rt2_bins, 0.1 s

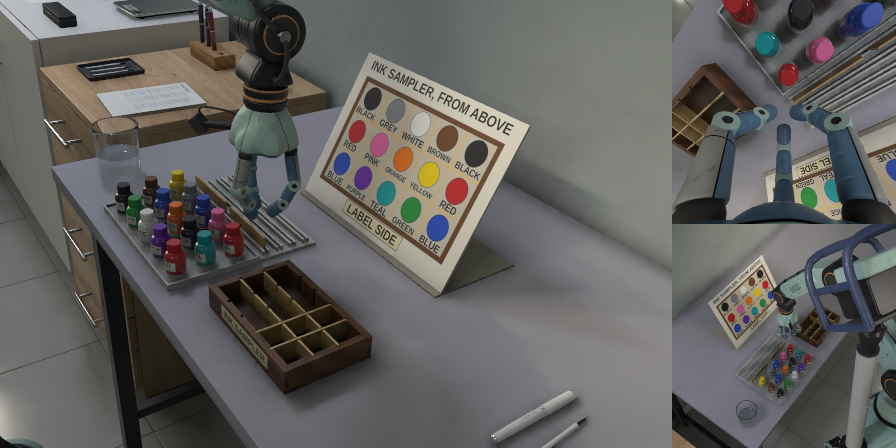R 473 166 844, -6 -5 -100, 61 79 -7, 18, tips 0 -17 146, 14 8 147, -15 8 147. Base. Camera 479 -731 1343, 10 86 -51, 100 -9 4

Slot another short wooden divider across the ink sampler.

0 125 141 124 127 128 108 223 128 128 128 128 128 128 128 128 128 128 128 128
